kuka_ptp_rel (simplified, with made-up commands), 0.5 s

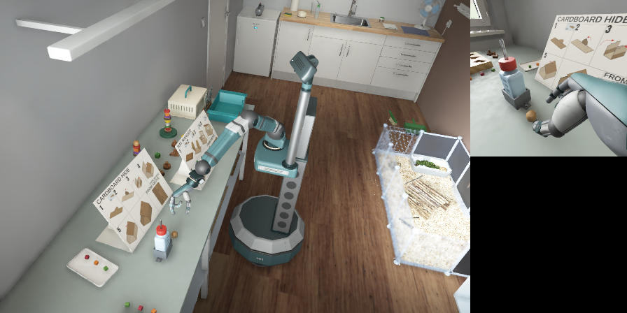R joints -61 50 71 8 55, 406 707 886, -23 60 -77, 94 35 -1, 28, tips 15 17 124, 15 77 125, 6 44 74. Torso joints 514. Base. Camera -22 1747 2074, 14 -79 -60, -97 -23 8

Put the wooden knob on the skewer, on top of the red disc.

PTP_REL {A1 -1.17, A2 5.72, A3 -5.24, A4 -0.73, A5 -0.13}
GRIP(28.8)
